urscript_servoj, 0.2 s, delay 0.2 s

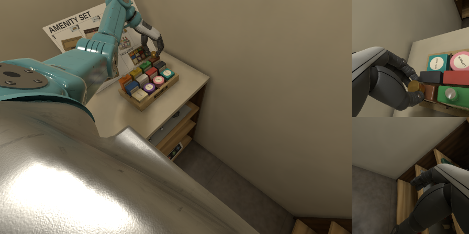R joints -46 -1 9 104 -22 -22 42, 138 -321 684, 0 0 -100, 88 -48 0, 96, tips 15 -12 123, 21 106 124, 4 106 125. L joints 52 40 14 43 50 -96 -80, 510 529 977, 0 2 -100, -67 74 2, 18, tips 17 -30 124, 24 -63 125, 7 -63 125. Torso joints 380. Base. Head 40 58. Camera 98 44 1421, 40 34 -85, 65 -76 0
servoj([-0.7982, -0.0217, 0.1599, 1.8182, -0.3797, -0.3781, 0.7245]) # right
rq_move(0) # right
set_thumb([0.015, -0.012, 0.123]) # right
set_index([0.021, 0.106, 0.124]) # right
set_middle([0.004, 0.106, 0.125]) # right
servoj([0.9080, 0.6971, 0.2426, 0.7590, 0.8777, -1.6678, -1.3977]) # left
rq_move(207) # left
set_thumb([0.017, -0.030, 0.124]) # left
set_index([0.024, -0.063, 0.125]) # left
set_middle([0.007, -0.063, 0.125]) # left
set_torso([0.380])
set_base([0.000, 0.000, 0.0000])
set_head([0.7016, 1.0159])

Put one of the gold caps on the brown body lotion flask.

servoj([-0.7978, -0.0220, 0.1600, 1.8174, -0.3801, -0.3777, 0.7245]) # right
servoj([0.5926, 0.5490, 0.4489, 1.3199, 0.6083, -1.5147, -0.6299]) # left
rq_move(190) # left
set_thumb([0.018, -0.026, 0.124]) # left
set_index([0.024, -0.066, 0.125]) # left
set_middle([0.007, -0.067, 0.125]) # left
set_head([0.6994, 1.0155])
